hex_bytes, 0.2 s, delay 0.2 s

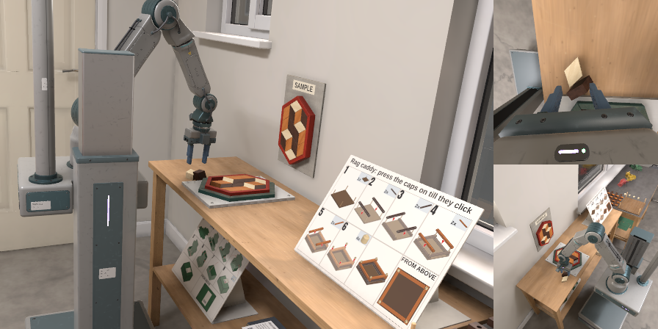R -142 509 1817, -7 100 5, 83 4 56, 53. Base. Camera 585, 2 27 96, 100 -9 0

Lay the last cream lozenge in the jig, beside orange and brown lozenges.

8297FC8CD7FF7F9765847800800800
